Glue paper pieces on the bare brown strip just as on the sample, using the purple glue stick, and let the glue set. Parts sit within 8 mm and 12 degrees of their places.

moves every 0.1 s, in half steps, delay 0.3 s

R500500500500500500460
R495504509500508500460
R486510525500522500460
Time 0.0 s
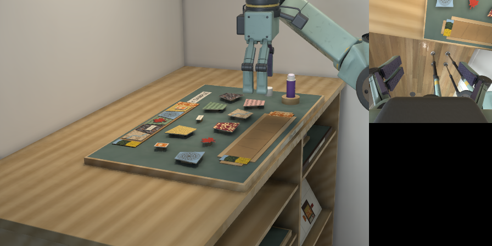C520 R537575524500600500531500595120e554542608

R478514537500530500460
R476516540500534500465
R476518540500536500500
R476518540500536500500
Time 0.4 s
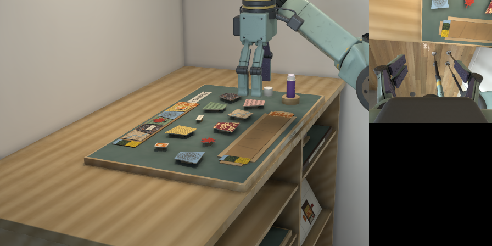C520 R535576527500600500541500591102e556542610

R477516541500536500500
R477516541500534500500
R476516540500534500500
R476516540501536501500
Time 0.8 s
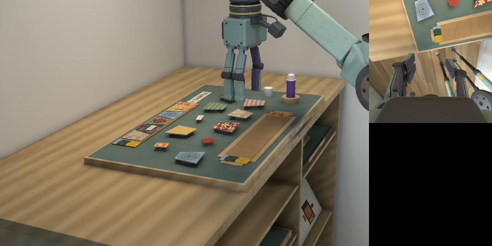C520 R529580536500600500564500577071e562544616

R474518541501536501500
R476516540500534500500
R476516540500536500500e526494513
R476516540501536501500
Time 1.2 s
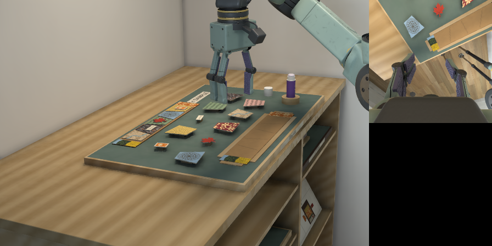C520 R524584545500600500582500557071e567544621

R477516541501536501500e518508513
R477518541500534500500e504528517
R474518541500536500500e504528517
R476516540500534500500e509512511
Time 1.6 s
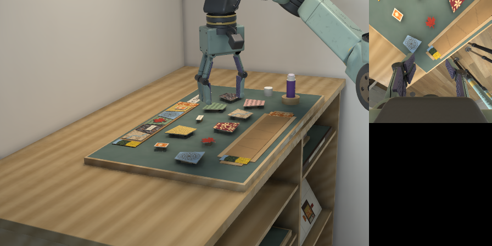C520 R519587554500600500594500533071e573544623

R476516540500534500500
R476516540501534501500
R476518540501534501500
R476516540500536500500
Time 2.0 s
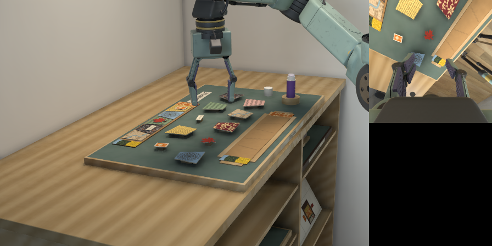C520 R513591563500600500600500506071e574549626

R477516538500536500500
R477518538501536501500
R478520537501536501500
R478520537500534500500
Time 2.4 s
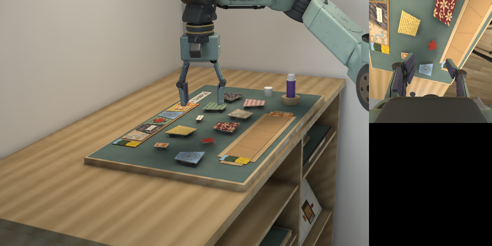C520 R508595572501600500598499479071e577549628

R480520535500534500500e502512507
R481522534501532501500e495530512
R477532538501522501500e492540515
R472544544500510500500
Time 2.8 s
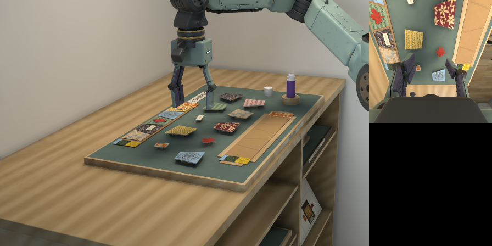C520 R503600580501600500589499454071e578549628

R473546543
R480540535
R487526521
R495510509
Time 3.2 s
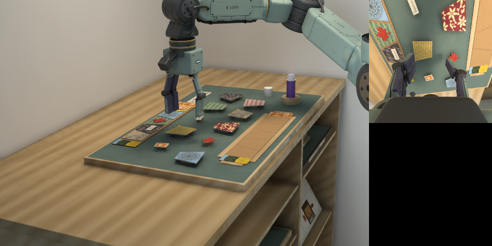C520 R497607589501600500581499442071e576556631

hold
hold
R500504500
R499518499
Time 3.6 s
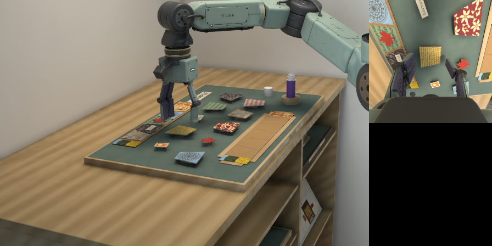C520 R495612593501600500581499442071e576560632

R500532497
R500534497
R500526500
R500514500
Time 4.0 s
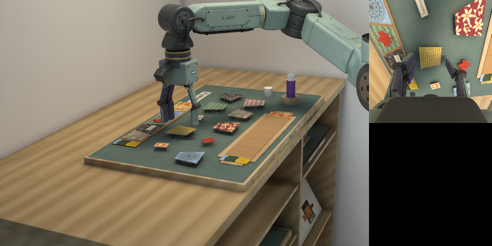C520 R495615593500600500581500442071e576560632

hold
hold
R500500500500500500475
hold
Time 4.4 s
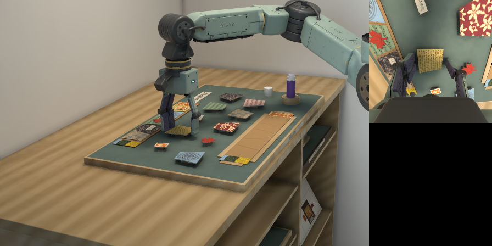C520 R495619593500600500581500442071e575563633

hold
hold
hold
hold
hold
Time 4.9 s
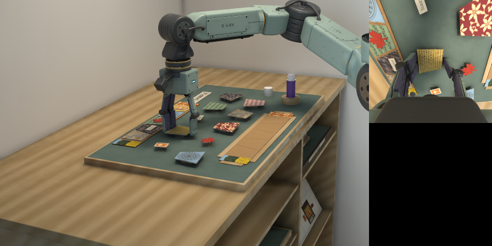C520 R495619593500600500581500442058e575563633

hold
R500496500
R501476501
R507454507
